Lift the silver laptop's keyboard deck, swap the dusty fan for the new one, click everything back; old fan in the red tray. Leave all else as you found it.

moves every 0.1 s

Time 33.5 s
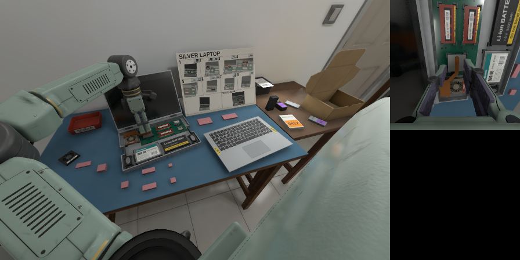C544 R441605362506599488544487411034e414548282 E462544

R499504501500501501500
R501500500
hold
hold
hold
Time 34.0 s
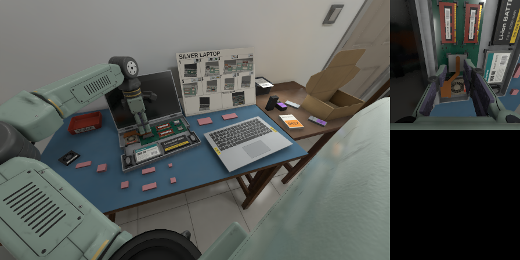C544 R441605362505599488544487411034e414549282 E462544

R501507500
R502513501
R501515501
R500511500
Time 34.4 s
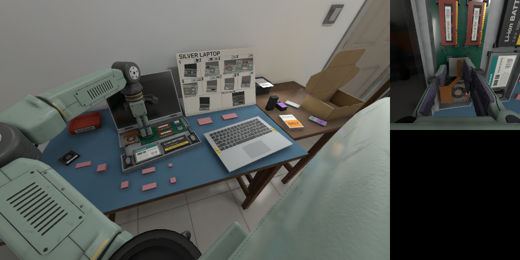C544 R442610362506599488544487411034e413551282 E462544

R500506499
R500503500500500500486
hold
hold
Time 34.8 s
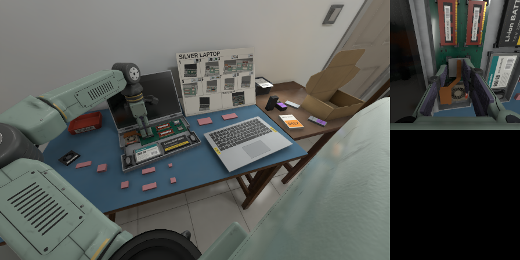C544 R442610362506599488544486411029e413551283 E462544

hold
hold
hold
R500504500500499500493
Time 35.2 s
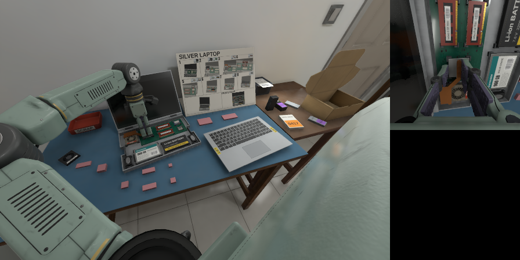C544 R442610362506599488544486411025e413551283 E462544

R499504500500499500504
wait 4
R500499500
R499494500
R499488500
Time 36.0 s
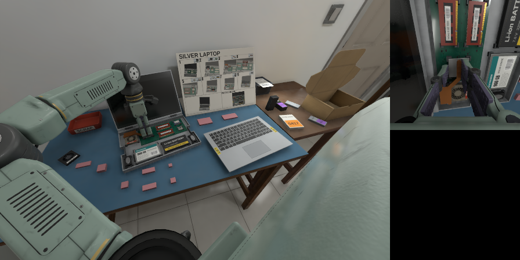C544 R442610362506599488544486411025e413551282 E462544

R499482500
R500489500
hold
hold
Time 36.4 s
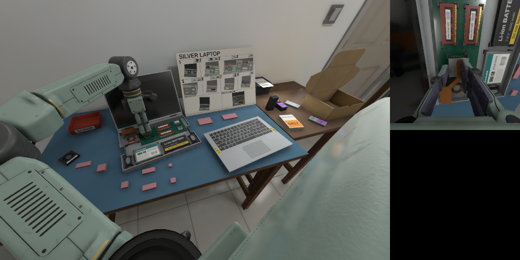C544 R442605362506599488544486411025e414549282 E462544

hold
R496494495503501502500
R491488487506502503500
R482487475509503505500e482499460
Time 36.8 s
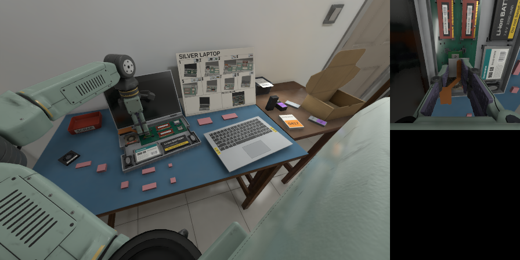C544 R439602358503600494543493410025e412547277 E462544

R474490466512504507500e478504446
R470493460511505506500
R469495457506505504500
R468499456501505502500
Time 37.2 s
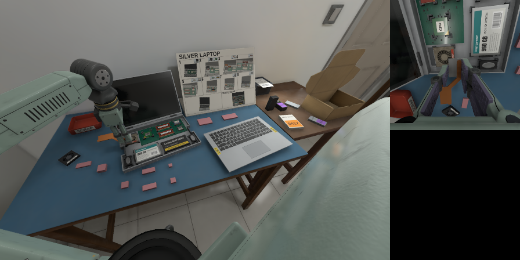C544 R427599341495600508536509407025e405548253 E462544

R469503456496504499500
R470506456490504496500
R471509458486505494500e499503478
R477514467487504494500e500501487
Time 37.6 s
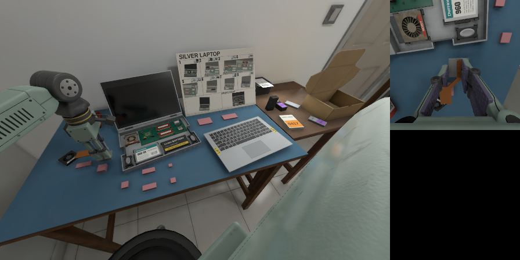C544 R414602323501600495530494405025e403551238 E462544

R484518476490502496500e499503493
R492518488494501498500
R497516496498501500510
R500509499499500500509
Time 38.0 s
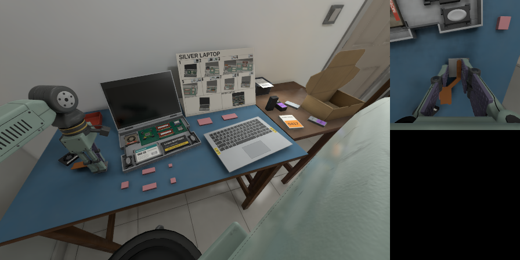C544 R411609318504599488528487405025e402554235 E462544

R500502500500500500500
hold
hold
hold
